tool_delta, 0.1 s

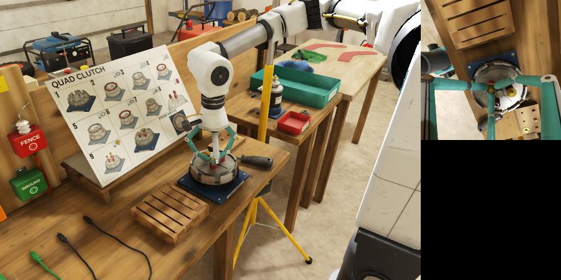R 8 539 681, 1 100 0, -11 0 99, 14, tips 0 -12 165, 13 6 166, -12 8 166. Base. Camera 591, 0 54 84, 100 0 0

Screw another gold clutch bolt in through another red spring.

R500501502500500578497t500500501i498500500m502498499 B500500500
